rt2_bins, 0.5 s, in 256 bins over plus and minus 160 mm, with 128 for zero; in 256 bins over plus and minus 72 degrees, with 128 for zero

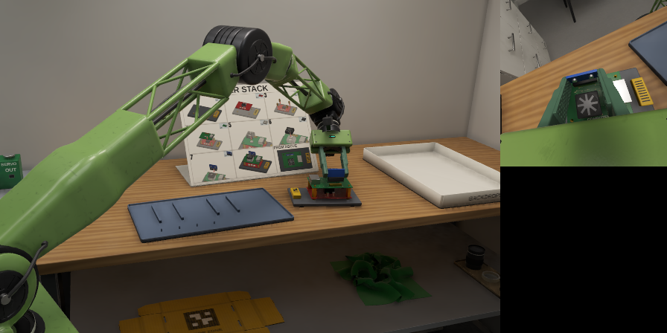R 971 104 902, -45 -66 -60, -82 57 0, 45. Base. Camera -63 -807 1402, 59 73 -33, 78 -62 2

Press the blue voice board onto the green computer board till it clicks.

0 128 128 115 129 128 128 166 128 128 128
